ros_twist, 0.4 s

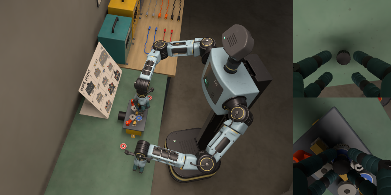R 488 -64 131, 0 1 -100, -51 86 1, 14, tips 18 -15 131, 19 16 131, -19 15 131, -19 -15 131. L 549 265 55, 0 0 -100, -51 -86 0, 30, tips 19 23 131, 19 -23 131, -19 -23 131, -19 23 131. Base. Camera 680 701 1349, -16 -56 -82, -98 20 6

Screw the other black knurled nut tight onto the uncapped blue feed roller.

right_twist: {linear: {x: -0.001, y: 0.001, z: -0.001}, angular: {x: 0.02, y: -0.01, z: 1.96}}
right_gripper: {position: 0.014}
right_thumb: {thumb_x: 0.000, thumb_y: 0.000, thumb_z: 0.000}
right_index: {index_x: 0.000, index_y: 0.000, index_z: 0.000}
right_middle: {middle_x: 0.000, middle_y: 0.000, middle_z: 0.000}
right_ring: {ring_x: 0.000, ring_y: 0.000, ring_z: 0.000}
left_twist: {linear: {x: 0.000, y: 0.000, z: 0.000}, angular: {x: 0.00, y: 0.00, z: 0.00}}
left_gripper: {position: 0.030}
left_thumb: {thumb_x: 0.000, thumb_y: 0.000, thumb_z: 0.000}
left_index: {index_x: 0.000, index_y: 0.000, index_z: 0.000}
left_middle: {middle_x: 0.000, middle_y: 0.000, middle_z: 0.000}
left_ring: {ring_x: 0.000, ring_y: 0.000, ring_z: 0.000}
cmd_vel: {linear: {x: 0.000, y: 0.000}, angular: {z: 0.000}}
